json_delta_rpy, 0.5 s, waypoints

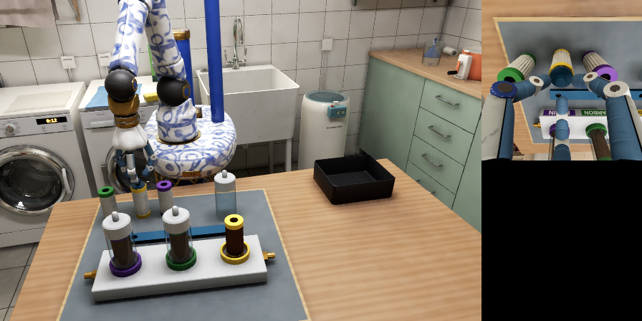R 382 -107 1006, 1 -1 -100, 51 86 0, 32, tips 0 -25 146, 21 11 146, -20 12 146. Base. Camera 1278 70 1507, -88 11 -47, 13 99 -2

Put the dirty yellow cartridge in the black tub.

{"arm": {"position": {"x": 77.0, "y": 75.7, "z": 60.0}, "rotation": {"roll": 0.0, "pitch": 0.1, "yaw": 0.0}, "grip": 0.41, "thumb": {"thumb_x": 0.0, "thumb_y": -12.1, "thumb_z": 0.4}, "index": {"index_x": 11.3, "index_y": 7.3, "index_z": 0.5}, "middle": {"middle_x": -12.0, "middle_y": 7.0, "middle_z": 0.0}}, "base": {"forward": -0.1, "left": -0.1, "turn_left": 0.0}}
